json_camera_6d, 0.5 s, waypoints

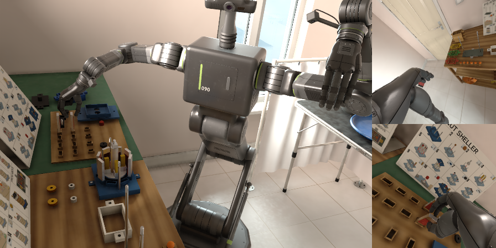R -484 -43 1522, -8 88 47, -94 9 -32, 22, tips 15 28 124, 24 65 125, 6 65 125, -10 40 66, -21 40 60. L 358 -73 916, -8 88 47, 40 -40 82, 96, tips 15 12 123, 21 -106 124, 4 -106 125, -13 -107 122, -28 -104 102. Base. Camera 816, 8 -88 -47
{"right": {"position": [-0.484, -0.043, 1.522], "rotation": [0.319, 0.472, -0.822, -0.944, 0.087, -0.317], "gripper": 0.022, "thumb": [0.015, 0.028, 0.124], "index": [0.024, 0.065, 0.125], "middle": [0.006, 0.065, 0.125], "ring": [-0.010, 0.040, 0.066], "little": [-0.021, 0.040, 0.060]}, "left": {"position": [0.358, -0.073, 0.916], "rotation": [-0.912, -0.258, 0.320, 0.402, -0.402, 0.822], "gripper": 0.096, "thumb": [0.015, 0.012, 0.123], "index": [0.021, -0.106, 0.124], "middle": [0.004, -0.106, 0.125], "ring": [-0.013, -0.107, 0.122], "little": [-0.028, -0.104, 0.102]}, "base": [0.000, 0.000, 0.000]}

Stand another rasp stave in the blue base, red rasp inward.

{"right": {"position": [-0.484, -0.043, 1.522], "rotation": [0.317, 0.473, -0.822, -0.945, 0.083, -0.316], "gripper": 0.012, "thumb": [0.015, 0.035, 0.124], "index": [0.024, 0.061, 0.125], "middle": [0.006, 0.059, 0.125], "ring": [-0.010, 0.040, 0.066], "little": [-0.021, 0.040, 0.060]}, "left": {"position": [0.358, -0.073, 0.916], "rotation": [-0.912, -0.258, 0.320, 0.402, -0.403, 0.822], "gripper": 0.096, "thumb": [0.015, 0.012, 0.123], "index": [0.021, -0.106, 0.124], "middle": [0.004, -0.106, 0.125], "ring": [-0.013, -0.107, 0.122], "little": [-0.028, -0.104, 0.102]}, "base": [0.000, 0.000, 0.001]}
